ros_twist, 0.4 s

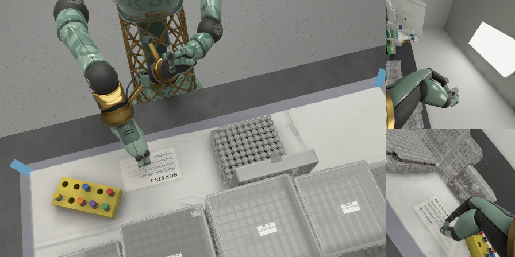R 608 -122 30, 6 0 -100, 98 17 6, 2, tips 13 28 104, 13 49 105, 6 37 54. L 476 -16 181, 42 -37 83, -33 -91 -24, 0, tips 15 -36 102, 15 -35 56, 5 -34 51. Camera 891 -72 705, -43 10 -90, 26 97 -2

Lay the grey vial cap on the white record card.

right_twist: {linear: {x: 0.000, y: 0.000, z: -0.008}, angular: {x: 0.00, y: 0.01, z: 0.00}}
right_gripper: {position: 0.000}
right_thumb: {thumb_x: 0.000, thumb_y: 0.000, thumb_z: 0.000}
right_index: {index_x: 0.000, index_y: 0.000, index_z: 0.000}
right_middle: {middle_x: 0.000, middle_y: 0.000, middle_z: 0.000}
left_twist: {linear: {x: 0.000, y: 0.000, z: -0.001}, angular: {x: 0.00, y: 0.00, z: 0.00}}
left_gripper: {position: 0.000}
left_thumb: {thumb_x: 0.000, thumb_y: 0.000, thumb_z: 0.000}
left_index: {index_x: 0.000, index_y: 0.000, index_z: 0.000}
left_middle: {middle_x: 0.000, middle_y: 0.000, middle_z: 0.000}
